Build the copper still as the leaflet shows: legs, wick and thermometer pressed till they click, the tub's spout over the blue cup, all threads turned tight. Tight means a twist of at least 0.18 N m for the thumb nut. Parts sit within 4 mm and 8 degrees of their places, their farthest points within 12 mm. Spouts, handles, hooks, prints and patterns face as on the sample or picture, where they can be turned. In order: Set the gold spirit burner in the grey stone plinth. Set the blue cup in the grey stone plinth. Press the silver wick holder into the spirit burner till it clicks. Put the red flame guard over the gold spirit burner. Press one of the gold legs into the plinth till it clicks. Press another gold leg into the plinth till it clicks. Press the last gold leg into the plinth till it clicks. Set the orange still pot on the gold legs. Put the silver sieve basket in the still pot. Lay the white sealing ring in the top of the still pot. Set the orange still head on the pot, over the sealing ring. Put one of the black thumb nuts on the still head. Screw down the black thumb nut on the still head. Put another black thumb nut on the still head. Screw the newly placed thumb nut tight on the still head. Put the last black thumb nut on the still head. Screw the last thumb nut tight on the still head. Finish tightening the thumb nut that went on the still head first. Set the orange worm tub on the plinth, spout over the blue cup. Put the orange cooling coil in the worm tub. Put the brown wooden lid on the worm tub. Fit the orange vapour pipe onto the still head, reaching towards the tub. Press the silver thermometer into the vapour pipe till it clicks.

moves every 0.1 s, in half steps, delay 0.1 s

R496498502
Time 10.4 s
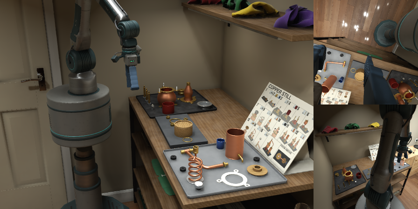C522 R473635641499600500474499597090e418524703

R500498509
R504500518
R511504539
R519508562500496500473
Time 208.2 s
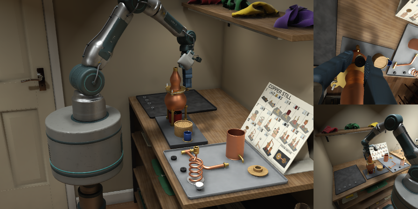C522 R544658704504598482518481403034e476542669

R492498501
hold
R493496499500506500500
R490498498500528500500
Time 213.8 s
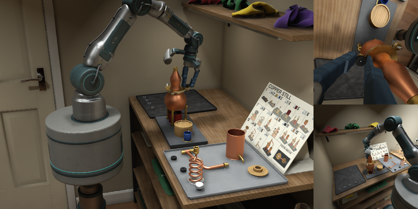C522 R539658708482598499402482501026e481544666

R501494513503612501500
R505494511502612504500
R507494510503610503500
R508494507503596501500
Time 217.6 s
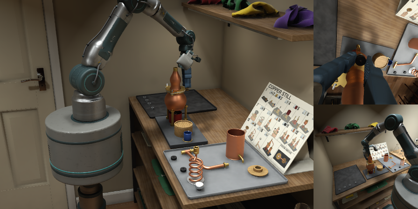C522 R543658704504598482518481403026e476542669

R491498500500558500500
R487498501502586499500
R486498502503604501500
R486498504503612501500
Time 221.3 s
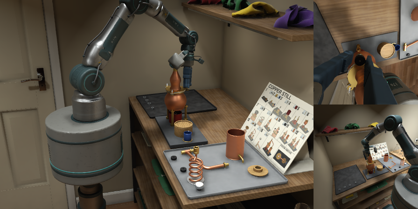C522 R542658704499598482492482402034e477542669

R505498498499458498500
hold
R498496496500498500500
hold
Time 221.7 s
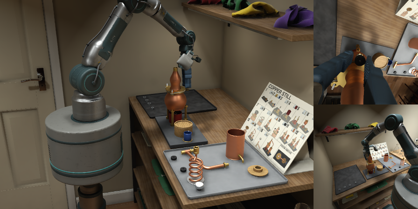C522 R543658704504598482518481403034e476542669

hold
R498498501500500500483
R499498503
hold
R497496499502506499500
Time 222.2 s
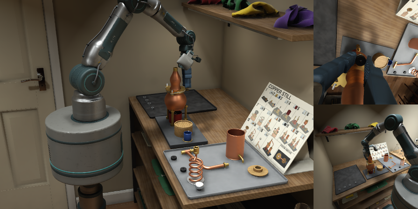C522 R543658704504598482518481404025e476542669

R495496498502528499500
R490496498500556500500
R487496499500584500500
R486496502500602500490
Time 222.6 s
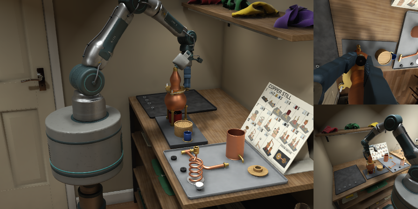C522 R542658704499598481492481402024e477543670

R486496504501610502500
R487496506501612502500
R488496508501612502500
R492496510503612501500
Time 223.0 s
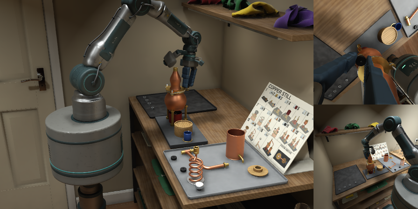C522 R540658706485598489419481445024e481545669

R494496511503612501500
R495496513501612502500
R499496512501612502500
R501496513501612502500
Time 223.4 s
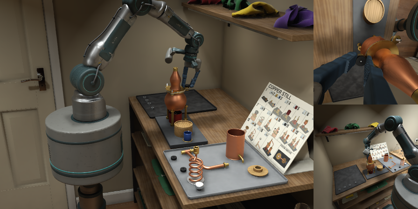C522 R539658709482598503404482521024e481544666

R505496511501612502500
R507494510501610502500
R507494506502596499500
R506494504502576499510
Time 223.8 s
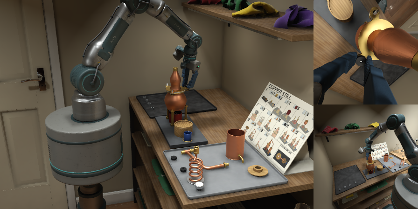C522 R540658711488598514439482577024e480542663

R503494501500542500500
R500496500500516500500
hold
hold
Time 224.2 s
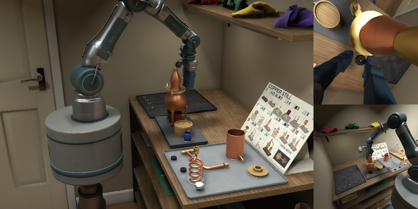C522 R541658712492598516462482591034e478540662

R496498500
R495496502500494500500
R493496499500472500500
R491498495500444500500
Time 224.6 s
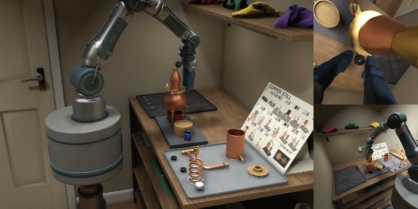C522 R540658712491598516455482588034e478540662

R489500490500416500500
R487498486500396500500
R488498483500388500500
R492496482500388500500
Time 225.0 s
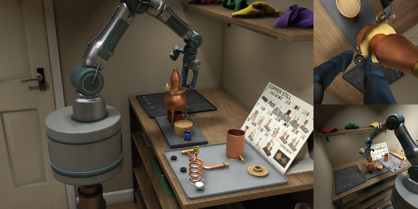C522 R539658710483598507410482539034e480543665

R495498480500388500500
R498498481499388498500
R501498482499388498500
R506498484499388498500
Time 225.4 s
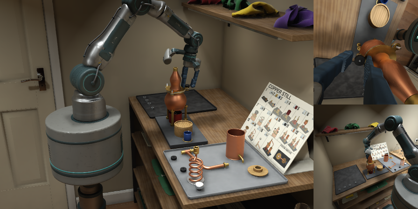C522 R538658706484598493409482462034e480544667

R509498485497388499500
R511498486497388499500
R513496490499388498500
R514496492499390498500
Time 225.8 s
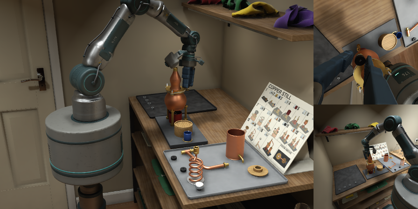C522 R541658704494598483465482408034e478543669

R511496495499406498500
R510498498499426498483
R504498500500458500500
R499498503500484500500
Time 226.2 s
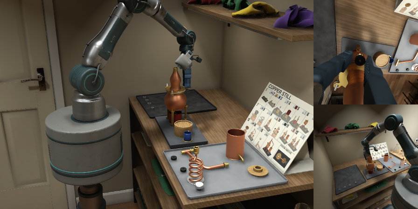C522 R543658704503598482516482403034e476542669

hold
R498496501500504500500
R496496500500528500500
R491496500502558499500
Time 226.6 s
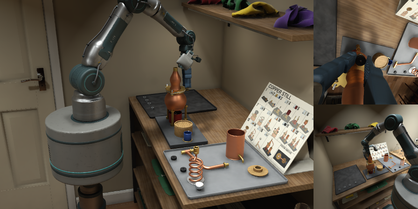C522 R543658704502598481511481403026e477542670

R487496499502586499500
R486496502503604501500
R486496504501612502500
R488496508501612502500
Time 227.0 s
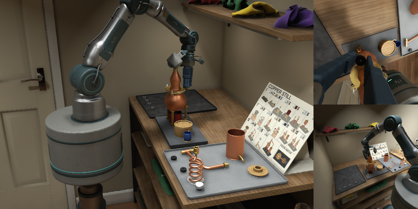C522 R541658705491598484447481417026e479544669

R489496509501612502500
R492496510503614501500
R494496511503614501500
R496496511503612501500
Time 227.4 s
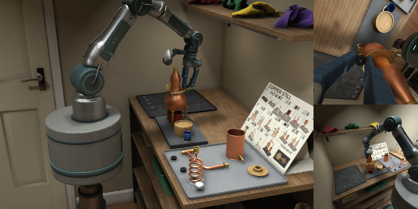C522 R539658707482598496403482482026e481544667

R499496512501612502500
R503496512501612502500
R505496511501612502500
R507494510503610501500
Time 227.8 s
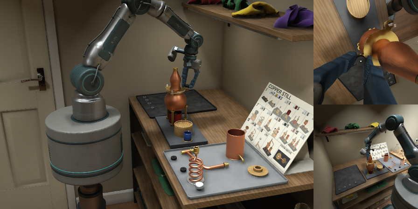C522 R539658710484598508414482549026e481543665

R507494506503596501500
R506494504503574501510
R503494501502542499508
R500494500502516499500
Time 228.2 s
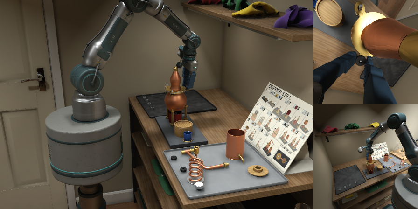C522 R541658711492598516461482590034e478540662

hold
hold
hold
hold
R496492500
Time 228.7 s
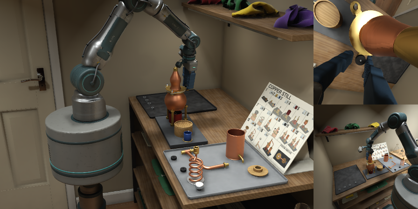C522 R541658711492598517461481590034e478540662

R496484502
R496468502
R497452499
R497428497500498500500
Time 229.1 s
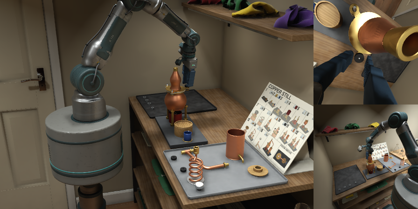C522 R541654712492598517461481590034e476539661

R497406499500494500500
R499390498499488498500
R498386495499484498500
R496386486497478497500
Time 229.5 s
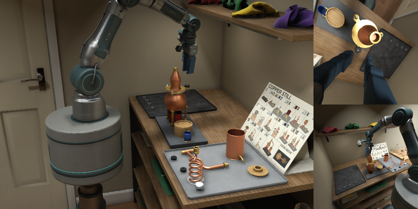C522 R541632712492598516455482587034e468533657

R496390471497472497500
R493402446498466496500
R490420419498462496500
R487444398496460495500
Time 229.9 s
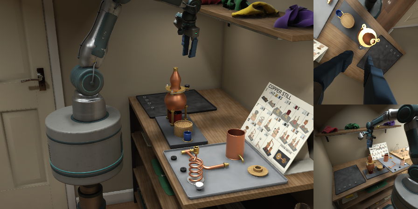C522 R540613705492599513438485577034e464530653

R485466388496460495500
R487486383497460497500
R486498381495460498500
R486508381495460498500
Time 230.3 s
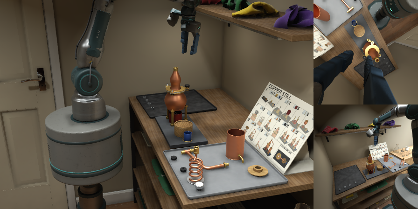C522 R538607682492599509418488556034e456526644

R487514383495460498500
R487522383495460498500
R487526383495460498500
R485528384495460498500
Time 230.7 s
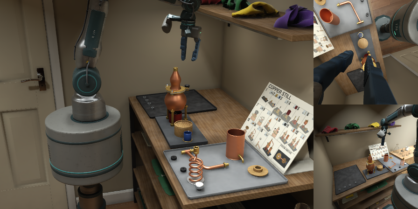C522 R535611655491600504404491527034e450523636

R486532386495460498500
R486536388494460501500
R487540389494460501500
R488546391494460501500
